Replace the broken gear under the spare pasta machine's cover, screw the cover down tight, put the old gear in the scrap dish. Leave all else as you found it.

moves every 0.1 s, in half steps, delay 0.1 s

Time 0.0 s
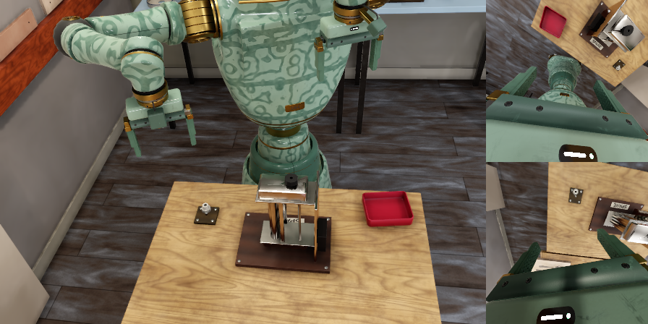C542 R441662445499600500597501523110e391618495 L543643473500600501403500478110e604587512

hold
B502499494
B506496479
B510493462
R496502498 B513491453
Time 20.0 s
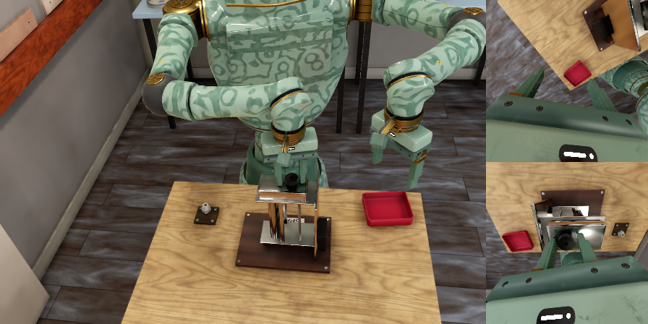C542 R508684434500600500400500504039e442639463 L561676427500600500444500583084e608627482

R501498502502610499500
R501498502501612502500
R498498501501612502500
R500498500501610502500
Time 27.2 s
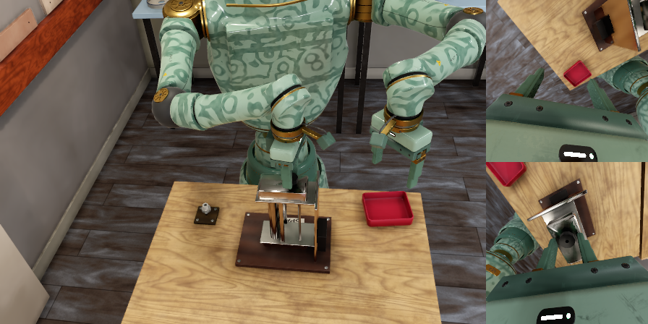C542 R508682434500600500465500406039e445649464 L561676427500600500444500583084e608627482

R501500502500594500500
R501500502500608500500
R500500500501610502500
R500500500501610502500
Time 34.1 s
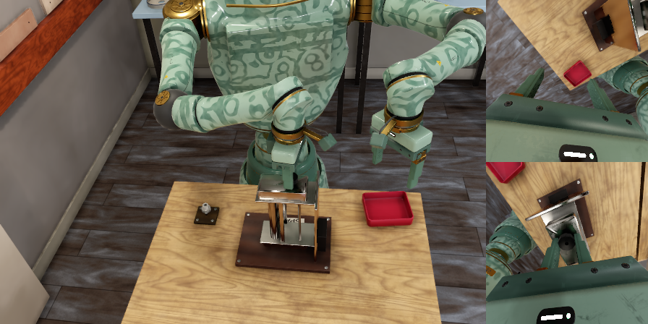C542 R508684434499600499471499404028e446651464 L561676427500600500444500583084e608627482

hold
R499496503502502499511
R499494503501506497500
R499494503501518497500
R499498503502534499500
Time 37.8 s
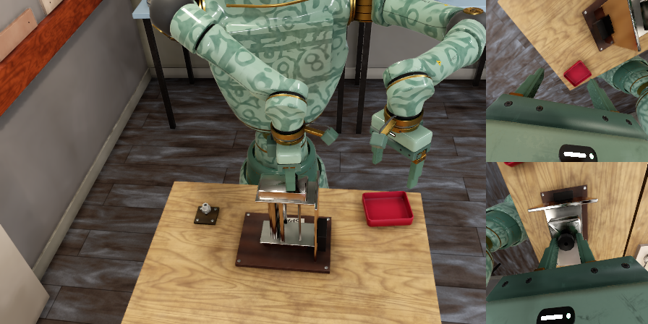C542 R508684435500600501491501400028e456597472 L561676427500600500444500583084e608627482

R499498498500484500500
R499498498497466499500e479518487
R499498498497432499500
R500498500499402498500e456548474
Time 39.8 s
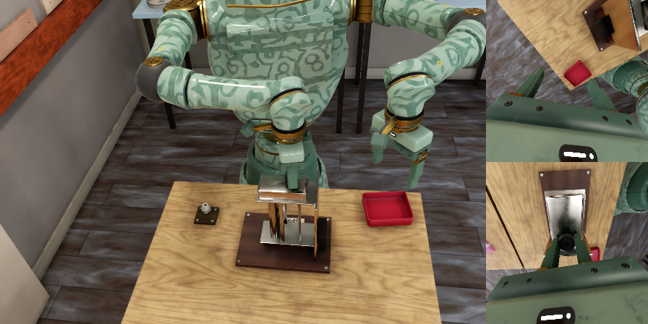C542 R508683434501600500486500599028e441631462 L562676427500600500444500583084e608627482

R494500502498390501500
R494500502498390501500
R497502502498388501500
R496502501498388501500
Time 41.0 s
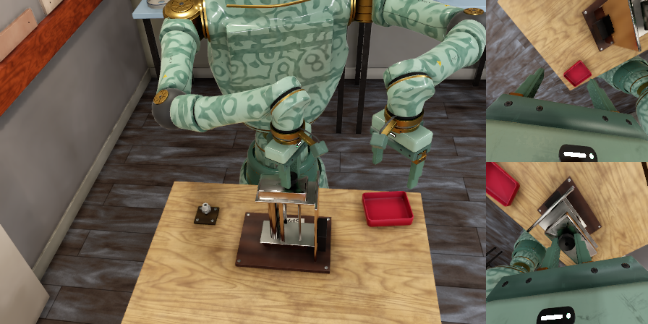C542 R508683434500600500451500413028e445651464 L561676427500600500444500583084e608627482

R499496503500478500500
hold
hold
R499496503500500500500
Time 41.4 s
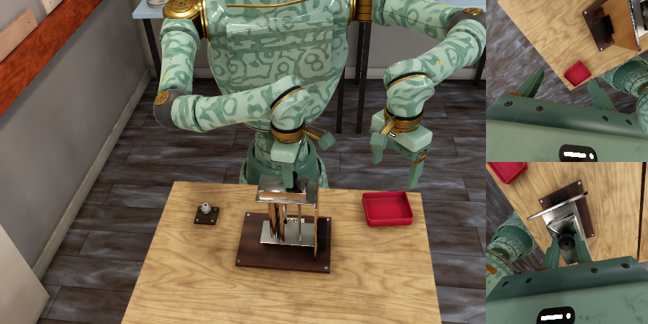C542 R508683434500600500471500404028e446651464 L561676427500600500444500583084e608627482

R499494503
hold
hold
hold
R486490505500506500500 L481498503500508500500
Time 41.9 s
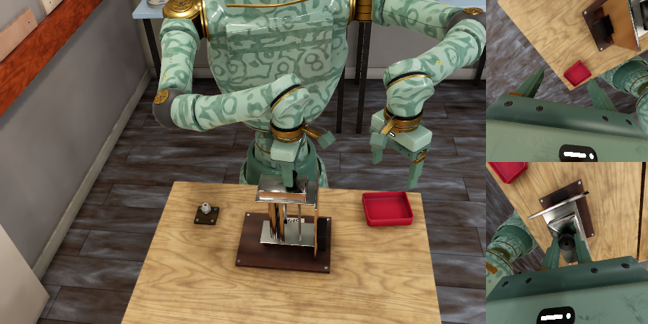C542 R508682434500600500471500404028e446651464 L561676427500600500444500583084e608627482

R470482506500514500500 L458498506500516500500
R448486509500524500500 L439498510500520500500
R430494511500532500500 L430498511500524500500
R421500512500536500500 L430498511500526500500
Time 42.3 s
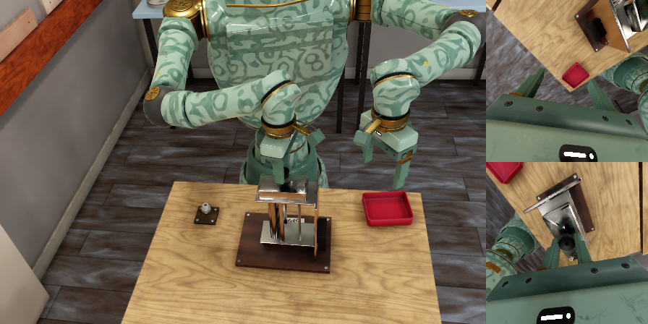C542 R501680435500600500461500408028e439648464 L554676428500600500453500588084e604627480

R420500513503538501500 L430498511500524500500
R420498513503538501500 L430498511500524500500
R421498512501538502500 L430498511500526500500
R423504511501538502500 L430498511498526501500
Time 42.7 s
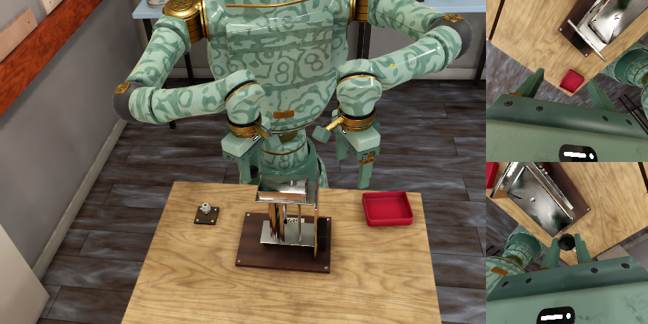C542 R484680438500600500438500422028e421646467 L539676430501600500470500595084e594627476

R427510510501538502500 L432498510498524501500
R439520510500538500500 L432500510500524500500
R451532509500536500500 L432500510500526500500
R461546507501536502500 L430498511500526500500
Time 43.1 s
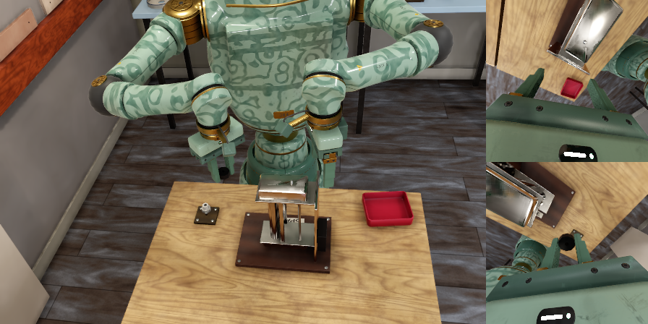C542 R469683440500600500418500443028e407645474 L523676432500600500489500599084e583628472

R472558505501538502500 L430498511501524502500
R483572504500538500500 L432504510501524502500
R489578502500536500500 L441512509498522501500
R491580501498536501500e496550519 L461518507498514501500
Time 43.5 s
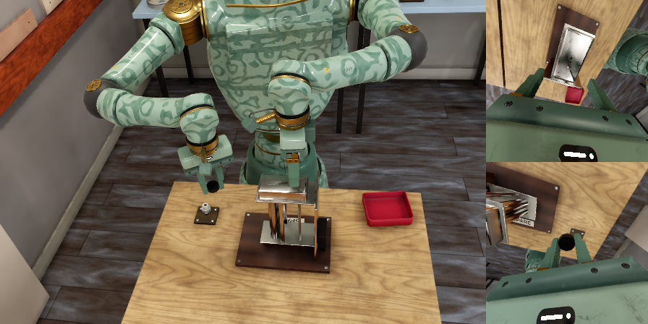C542 R462695441500600501405500468028e402652479 L508676434500600501508499600084e570629471

R492580503498538501500 L482522505500506500500
R495580503500538500500 L494516502500502500500
R494582502500536500500
R492590503497532499500
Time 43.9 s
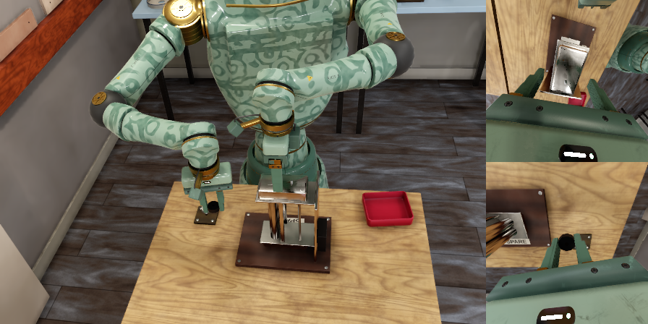C542 R461713441500600501400500496028e402662483 L503680435500600500515500599084e565632471

R495596503497526499500
R497586502
R498568501500504500500
R501546502
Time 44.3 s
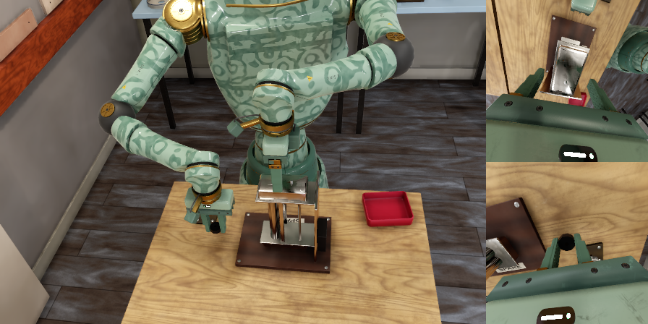C542 R459733442500600500401500515028e403671487 L503680435500600500515500599084e565632471

R501528502 L501498502
R501512502
R499512503
hold
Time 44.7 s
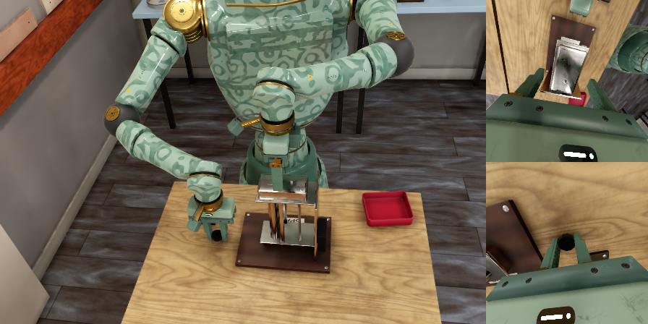C542 R460738441500600499401500516028e405674488 L503680436500600500515500599084e565632471

hold
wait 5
L501500497
hold
hold
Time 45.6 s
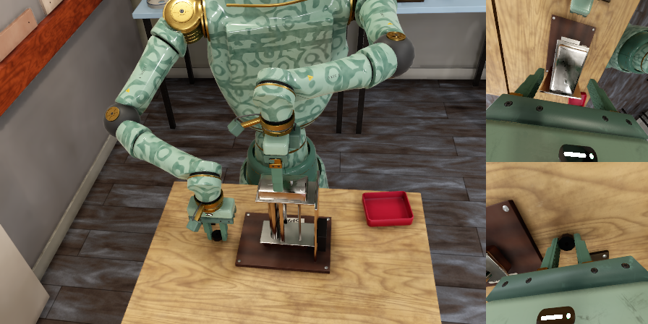C542 R460738441500600500401500516028e405674488 L503680435500600500515500599084e565632471

L499500498
hold
L499504498
L501516502
L504530502500502500494
L504542502
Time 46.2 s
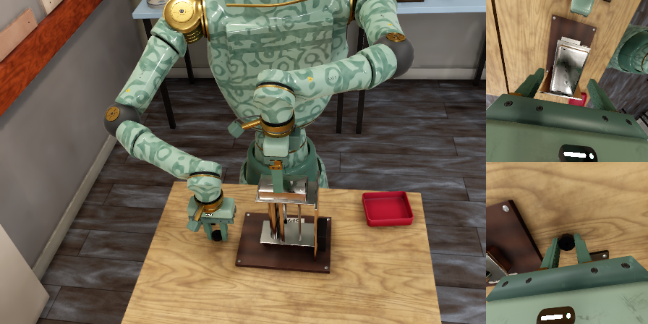C542 R460738441500600500401500516028e405674488 L503681435500600500515500599084e565633471

L503544501500500500493
L501536502
L500524500
L500514500
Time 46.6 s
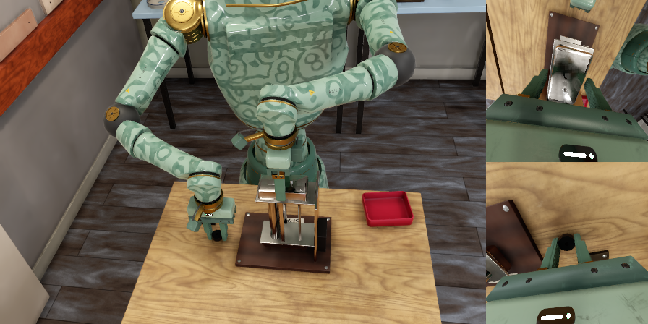C542 R460738441500600500401500516028e405674488 L504690436500600500515500599071e567638471

hold
L499500498
R499512503500498500516 L499500498500500500482
hold
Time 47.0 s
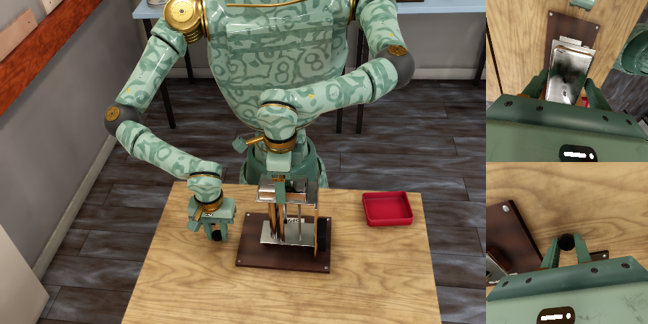C542 R460738441500600500401500516028e405674488 L504692436500600500515500599071e567640471

hold
R495512503502500499500
hold
hold
R495492503 L499482498
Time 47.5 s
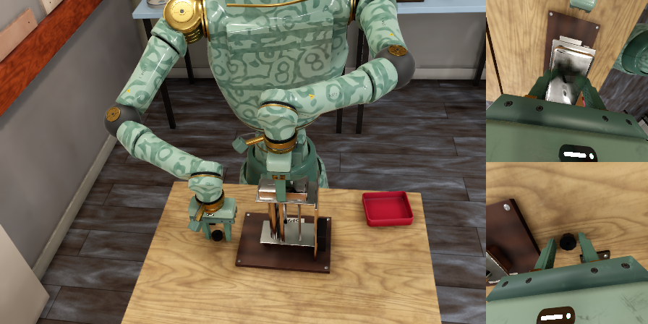C542 R460738441500600500401500515043e405674488 L504692436500600500515500599058e567640471

R495470503 L500462500
R497446507 L504440499
R496440515500504500500 L518432498
R486458533500508500500 L554452490
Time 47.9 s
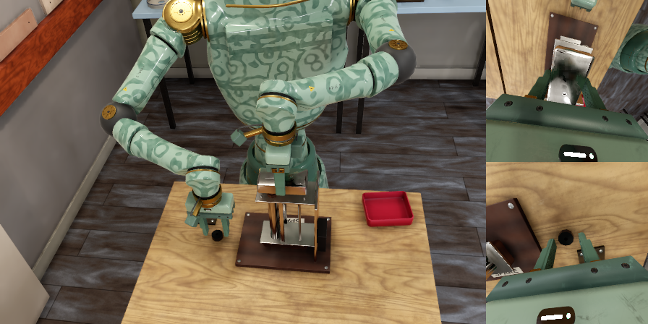C542 R459733442500600500401500515044e403671487 L504685435500600500516500599058e567635471

R478480553502510499497 L588482484
R475492563502512499500 L603498481
R474494566501512502500 L606500479
R475496563501510502500 L605502480e574516517
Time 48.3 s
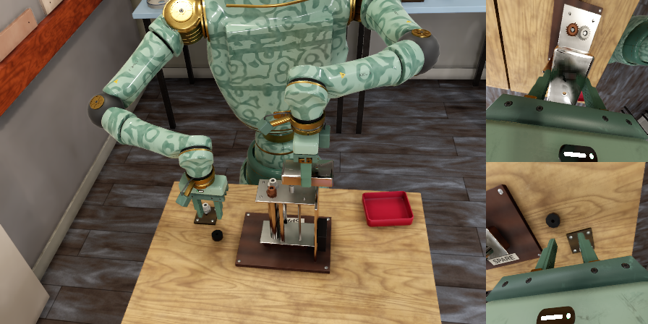C542 R455727452501600499403501522041e395667492 L520679432500600500515500599058e580632472

R477496559503510501500 L603510481
R481496547502510499500 L594534482
R487498531 L579556485
R494500516 L555580489
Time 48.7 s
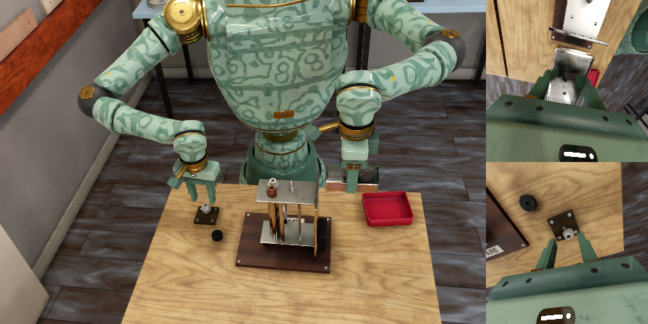C542 R450726464500600500405500530041e387664500 L542682428500600500515500599058e595636476

R497500507501502502500 L533596492
L517604496
L509604499
L507606500
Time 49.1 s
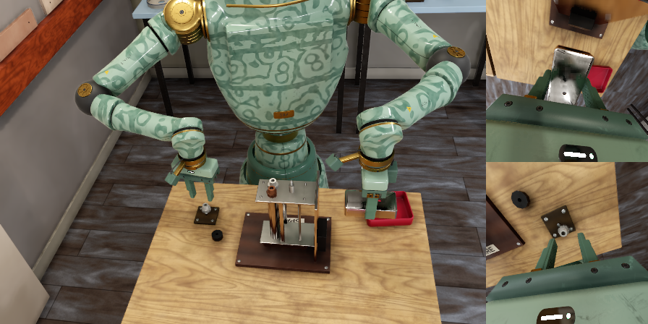C542 R449726466500600500405500531041e386664501 L551702426500600501516499599058e599649479

L507604500
L507602500
L503596501
L500582500
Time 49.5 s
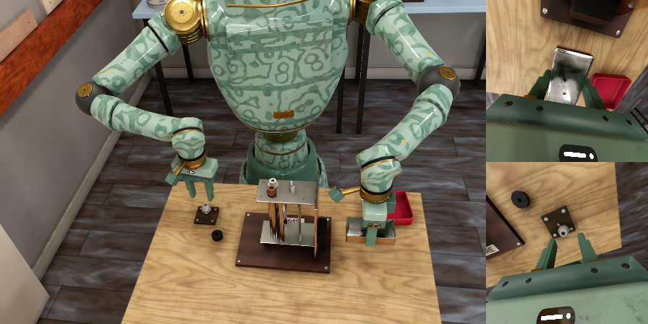C542 R449726466500600500405500531041e386664501 L553724425500600501516499599058e597662482

L500562500
L498540501
L498524501
L498512501
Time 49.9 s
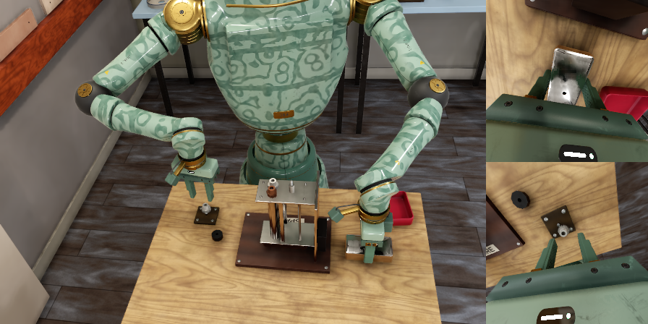C542 R449726466500600500405500531041e386664501 L553739425500600500516500599058e593669483

L499512503
hold
hold
hold
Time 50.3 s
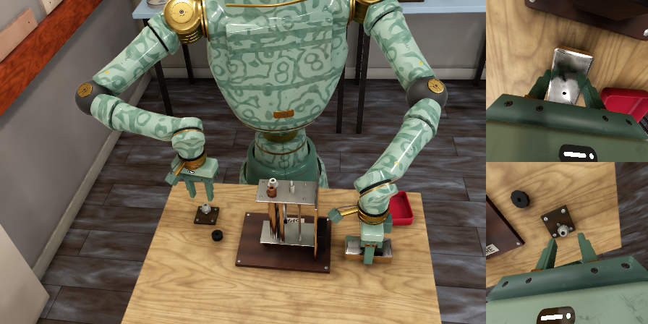C542 R449726466500600500405500531041e386664501 L552739425500600500516500599058e593669483

hold
hold
R501500497
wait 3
R502500499 L500500500
hold
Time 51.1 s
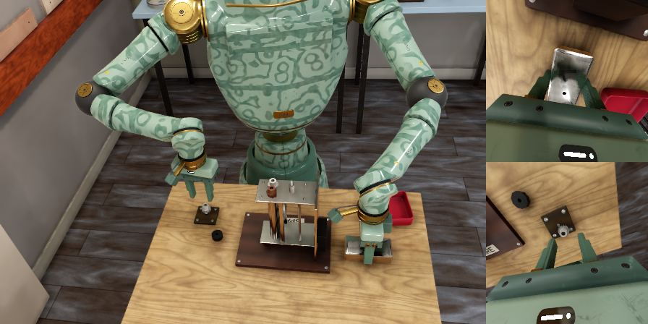C542 R449726466500600500405500531041e386664501 L552739425500600500516500599058e593669483

hold
hold
L500500500500500500514
L500500500
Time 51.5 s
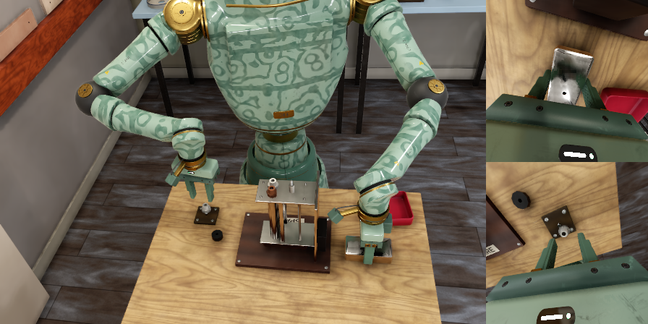C542 R449726466500600500405500531041e386664500 L552739425500600500516500599058e593669483

hold
hold
hold
L501486502
L499470503
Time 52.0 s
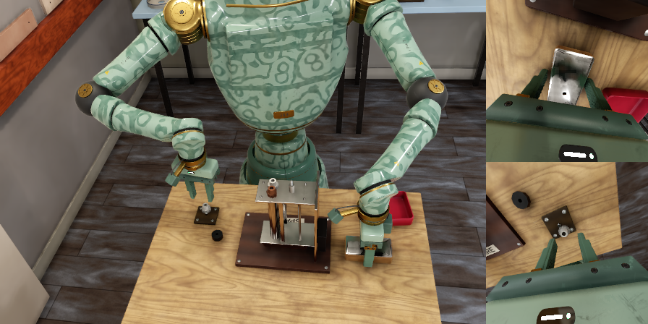C542 R449726466500600500405500531041e386664500 L552739425500600500516500599072e593669483

L499440503500496500500
L499412503500494500500
L497398502500484500500
L494396502500474500500
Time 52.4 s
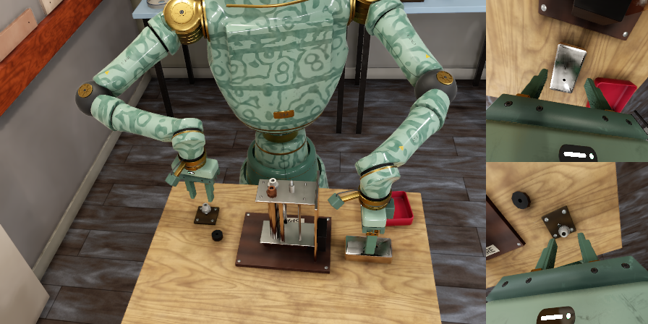C542 R449726466500600500405500531041e386664500 L552724426500600500512500599072e597664482

L492400503500468500500
L492404503502464499500
R500498500 L492410503503462501500
L491410501501462502500
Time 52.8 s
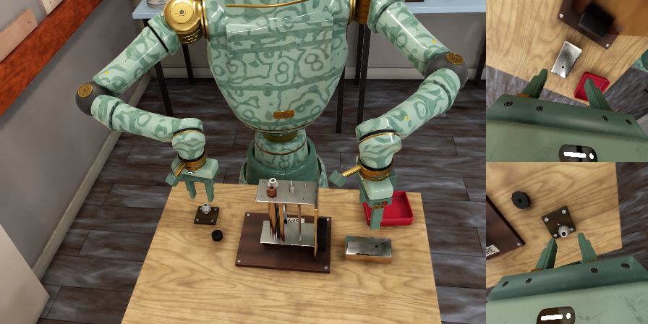C542 R449726466500600500405500531041e386664500 L551703426500600500487500599072e600652479

L488416503500462500500
L482424505500462500496
L473440506500464500500
L464454507500464500495
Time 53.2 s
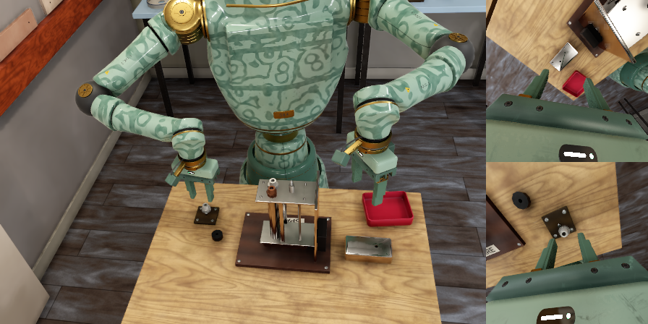C542 R449726466500600500405500531041e386664500 L548686426500600499460501591068e599639477

L451468509501462502500
L441482513501464502494
L435494515500464500500
L431498515500462500494
